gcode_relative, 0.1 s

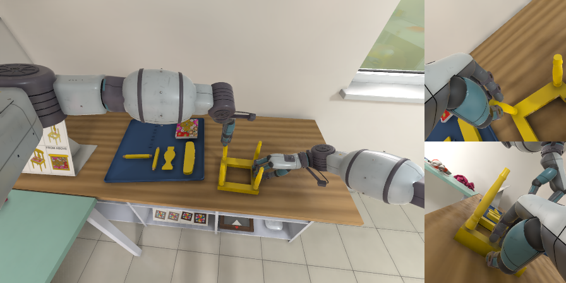R 632 -152 35, 0 57 -82, -2 82 57, 18, tips 21 38 153, 30 77 154, 6 77 154. L 702 8 157, -17 4 -98, -98 10 17, 2, tips 22 -48 152, 34 -73 154, 9 -66 153. Base. Head 6 46. Camera 183 9 686, 69 7 -72, 10 -99 0

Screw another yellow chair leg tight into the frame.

T1 G91 G1 X0.0 Y0.0 Z0.0 A0.0 B0.0 C0.0 S3.3
T2 G91 G1 X-0.1 Y1.0 Z0.0 A0.1 B0.1 C-9.1 S0.0
